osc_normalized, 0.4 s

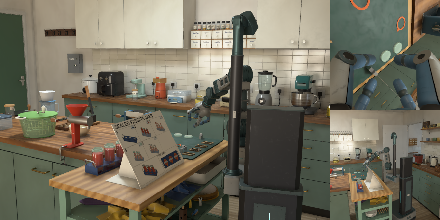R 498 439 150, 47 47 -75, 83 5 56, 57, tips 0 -38 157, 38 0 157, 0 38 157, -37 0 157. Base. Camera -1567 64 578, 95 26 -17, 27 -96 1

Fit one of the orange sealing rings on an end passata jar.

[-0.049, 0.048, 0.026, -0.106, 0.111, 0.027, 0.29, 0.000, 0.000, 0.000, 0.000, 0.000, 0.000, 0.000, 0.000, 0.000, 0.000, 0.000, 0.000, 0.000, 0.000, 0.001]
